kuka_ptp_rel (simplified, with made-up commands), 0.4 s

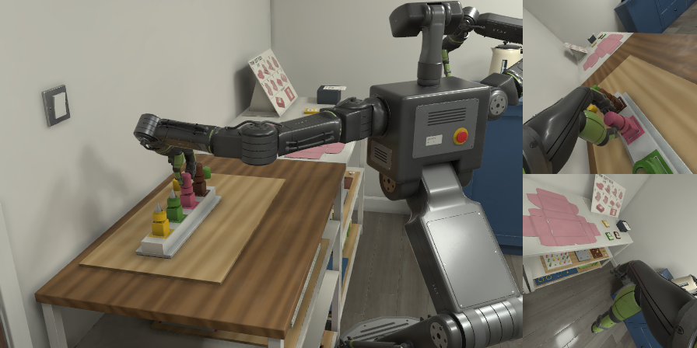R joints -1 114 33 122 -77 74 -136, 382 -306 314, 0 0 -100, 100 0 0, 96, tips 15 -12 123, 21 106 124, 4 106 125, -13 107 122, -28 104 102. L joints 90 110 -86 64 133 -91 -88, 220 653 136, 11 -8 -99, -72 68 -13, 23, tips 14 -26 124, 24 -65 125, 6 -64 125, -10 -43 56, -22 -41 51. Torso joints 342. Base. Camera -1220 925 707, 88 -31 -36, -34 -94 -3

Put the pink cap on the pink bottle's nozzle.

L: PTP_REL {A1 -0.02, A2 0.01, A3 0.05, A4 -0.43, A5 -0.01, A6 -0.32, A7 -0.30}
L: GRIP(8.0)
